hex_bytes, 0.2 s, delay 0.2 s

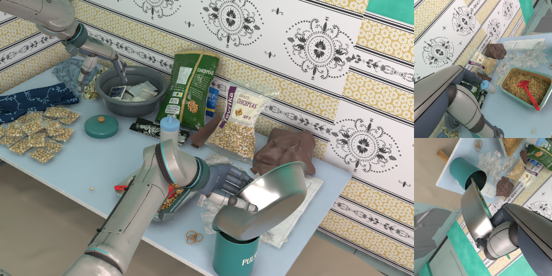R 157 772 808, 92 31 -24, 4 53 85, 0, tips 15 42 121, 17 54 120, 4 52 123, -13 52 119, -28 63 107. L -195 752 1198, 0 100 0, -87 0 -50, 93, tips 15 10 122, 21 -103 119, 4 -105 123, -13 -106 119, -28 -102 98. Camera 1095, 5 60 80, 100 -9 0

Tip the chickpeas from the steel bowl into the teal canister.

8068127E28167D0813FFF800800800800800800800800800800800800800800800800800800800800800000800800800800800800800800800800800800800800800
